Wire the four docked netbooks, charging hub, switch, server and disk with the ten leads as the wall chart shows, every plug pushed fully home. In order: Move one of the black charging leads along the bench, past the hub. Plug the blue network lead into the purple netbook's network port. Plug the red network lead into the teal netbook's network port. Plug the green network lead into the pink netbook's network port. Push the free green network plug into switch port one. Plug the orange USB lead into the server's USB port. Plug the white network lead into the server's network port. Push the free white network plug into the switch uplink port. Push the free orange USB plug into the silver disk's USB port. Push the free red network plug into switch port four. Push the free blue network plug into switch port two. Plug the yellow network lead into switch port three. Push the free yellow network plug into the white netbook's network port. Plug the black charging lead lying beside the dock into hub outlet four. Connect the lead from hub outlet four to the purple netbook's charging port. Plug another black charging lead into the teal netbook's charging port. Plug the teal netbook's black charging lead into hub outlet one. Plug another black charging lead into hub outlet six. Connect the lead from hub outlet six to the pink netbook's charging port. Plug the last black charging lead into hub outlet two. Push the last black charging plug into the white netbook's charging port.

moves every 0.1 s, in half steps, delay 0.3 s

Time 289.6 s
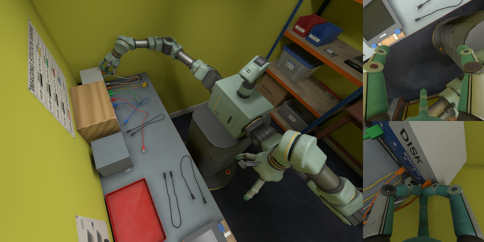C556 R394694474438578487434458562002t500489632i506502629m492505632e496657501 L581650292500600500452500587142t500582647i571459647m429459647e634627267

R502498498t500503499i500501501m503498498
R504498498t500497500i506504502m497502499
R506494498t500494501i509506503m494504501
R524478498t500493501i509506503m493504501
R550460500500498500500t500496501
R583446486498490498500
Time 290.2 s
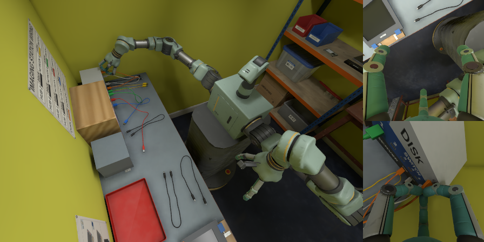C556 R394694474438577487434457561003t500489631i506503630m492505632e497658502 L580650292500600500451500587142t500582647i571459647m429459647e634627267

R603444465498482498500
R607460437498474496500
R600478415498468496500
R590494398498464496500m500499500
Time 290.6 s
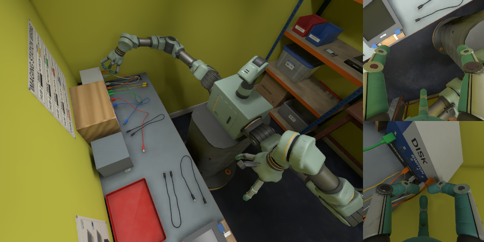C556 R402688472439578485432458560019t500483633i515509633m485509633e501658506 L580650292500600500451500587142t500582647i571459647m429459647e635627267

R582504392498462496500i499500500
R576510389498460494500
R574514387498458494500
R570516387498456494500e485484485
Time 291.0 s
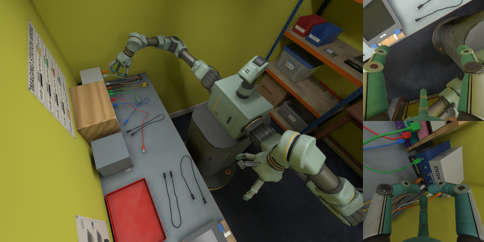C556 R416685461442578476423459549019t500483633i515509633m485509633e506661511 L580650292500600500452500587142t500582647i571459647m429459647e634627267

R566520384498456494500
R562522384498454494500
R561524382500454494500
R559528382500454494500
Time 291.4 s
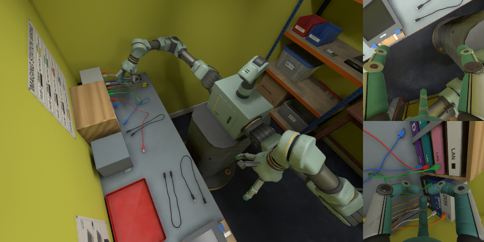C556 R428687442452580463413461531019t500483633i514509633m485508633e505660510 L580650292500600500452500587142t500582647i571459647m429459647e634627267

R557530380500452494500
R555532380498452494500
R553534377498454494500e449480434
R549538377500456496500
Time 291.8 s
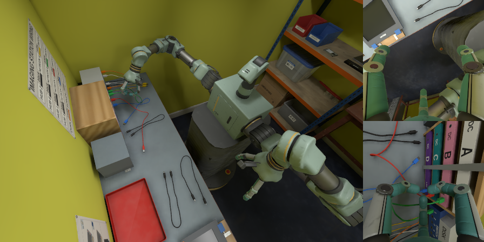C556 R439692420467581452407465504019t500483633i514509633m485508633e500657505 L580650292500600500452500587142t500582647i571459647m429459647e634627267

R547540375500456496500
R547540375500456496500
R547542375500458496500
R547538377502462496500
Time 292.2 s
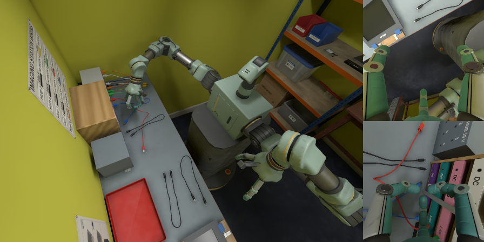C556 R448699400483582446408468480019t500483633i514509633m485508633e492654495 L580650292500600500452500587142t500582647i571459647m429459647e634628267

R549536383502466496500
R548530393500470496500e461500401
R547528405500474498500e468504410
R540530423500478498500e475508424
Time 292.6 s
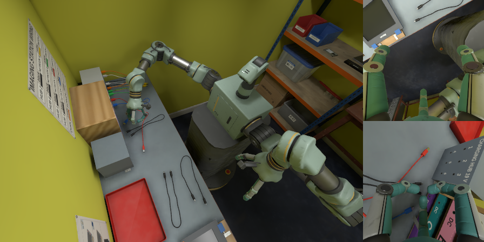C556 R455706379498583445414470459019t500483633i514509633m485508633e483653480 L580650292500600500452500587142t500582647i571459647m429459647e634627267

R535532438500482500500
R523532462500488500500
R514530479
R506522494
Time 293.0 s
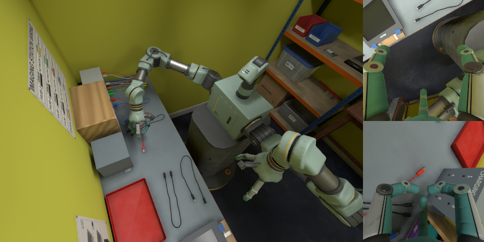C556 R462711364508584446421472446019t500483633i514509633m485508633e477654465 L580650292500600500452500587142t500582647i571459647m429459647e635627267

hold
hold
hold
hold
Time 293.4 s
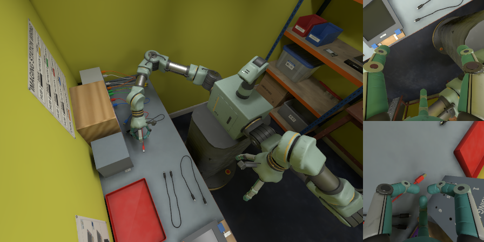C556 R465716360510584446423472443019t500483633i514509633m485508633e475656460 L580650292500600500452500587142t500582647i571459647m429459647e635628267

hold
hold
R500498502
R498498502
hold
R500498502
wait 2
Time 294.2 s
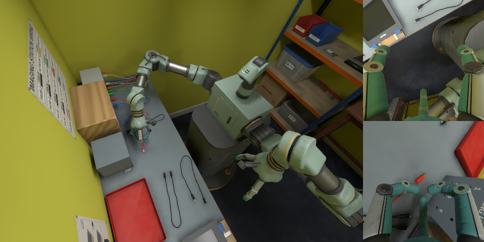C556 R464716360510584446423472443019t500483633i514509633m485508633e475656460 L580650292500600500452500587142t500582647i571459647m429459647e635628267

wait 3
R507524492500498498500
R509548483
R512566479
R509566483
R507554490
R504540496
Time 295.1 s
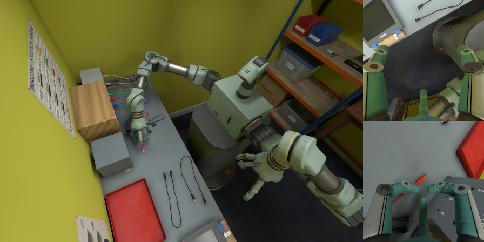C556 R465720359511584446423473442019t500483633i514509633m485508633e475658458 L580650292500600500452500587142t500582647i571459647m429459647e635627267

R502522500
R502512500
R502506502502500500500t500504500i497497500m504498500
Rt500505500i500499500
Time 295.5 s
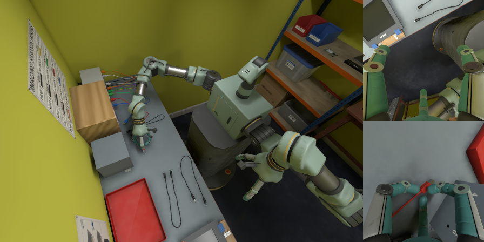C556 R466729356511584446423473442019t500483633i514509633m485508633e474664455 L580650292500600500452500587142t500582647i571459647m429459647e635627267

R502506500m504497500
Rt500504500m504497500
Rt500499500i500500501m504497500
Rt500499500i501500501m505497500
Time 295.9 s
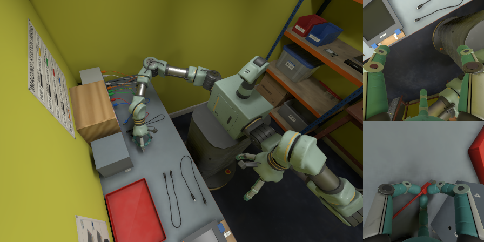C556 R466730356511584446423473442014t500486633i514508632m488507633e473664455 L580650292500600500452500587142t500582647i571459647m429459647e634628267

Rt500502499i498499499m502499498
Rt500504498i495498498m504498496
hold
R504502502
R502500502m504497497
R502498502
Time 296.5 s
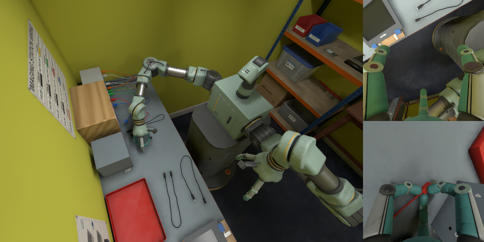C556 R466730356511584447423473442011t500488632i515509631m491506633e473664455 L580650292500600500452500587142t500582647i571459647m429459647e634628267

R502496502
R502492502
R502488500
R502482500i500499500m503497497
R502474500t500502499i500499500m503498498
R502466502
R502460502i500500501m502498499
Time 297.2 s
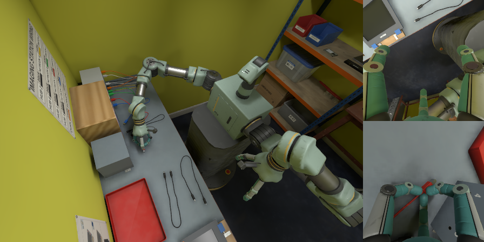C556 R466730356511584447423473442007t500489632i511507630m491505632e473664455 L580650292500600500452500587142t500582647i571459647m429459647e635627267

R502460502
R502462502
R502474502m503498498
hold
